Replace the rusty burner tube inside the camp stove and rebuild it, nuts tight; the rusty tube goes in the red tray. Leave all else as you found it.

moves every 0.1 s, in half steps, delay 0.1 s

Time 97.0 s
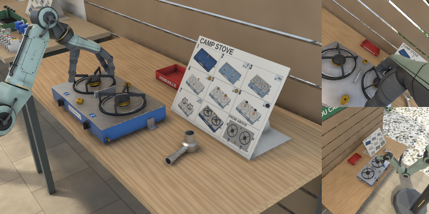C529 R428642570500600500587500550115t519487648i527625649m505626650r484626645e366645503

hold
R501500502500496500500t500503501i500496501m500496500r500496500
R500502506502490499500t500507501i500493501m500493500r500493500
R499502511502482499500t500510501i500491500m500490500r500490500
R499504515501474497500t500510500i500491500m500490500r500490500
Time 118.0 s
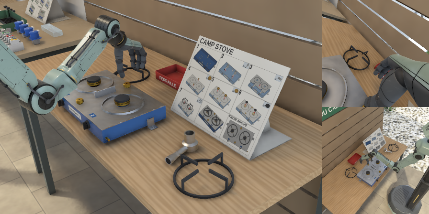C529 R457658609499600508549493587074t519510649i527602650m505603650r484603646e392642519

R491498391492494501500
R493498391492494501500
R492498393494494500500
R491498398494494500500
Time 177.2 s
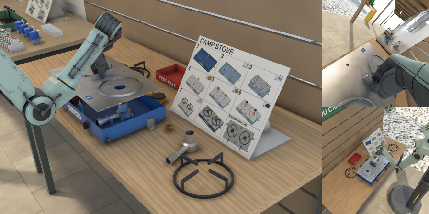C529 R434650589508598518439491579000t521547648i528565650m505565650r484566644e395643514

hold
R486496515
R471498533
R454498553
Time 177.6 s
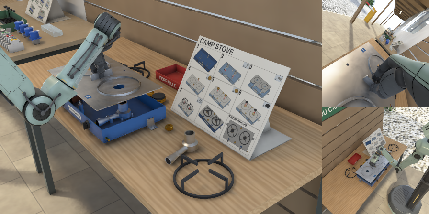C529 R431651592508598518439491579000t521547648i528565650m505565650r484566644e393643515

R443500569
R437500576
R435500578
R434498581t504542478r500499500
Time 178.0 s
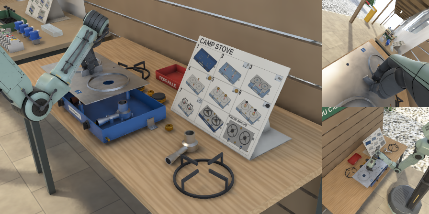C529 R418652609508598517439491579000t521547648i528565650m505565650r484566644e389643521

R433498579
R435500578
R435500578502498499500
R434498581
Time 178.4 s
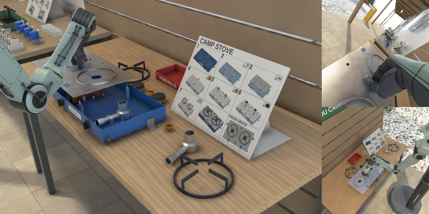C529 R403654627508598517439492579000t521547648i528566650m505565650r484567644e385640530

R434498581
R433498579
R433498579
R435498578
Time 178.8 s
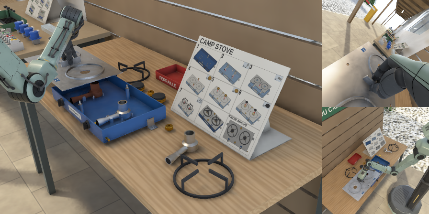C529 R388656645508598516438492578000t521547648i528566650m505565650r484566644e380636541

R436498580t503541478i498473486m501486493r501498500
R436498580
R436498580
R436500580
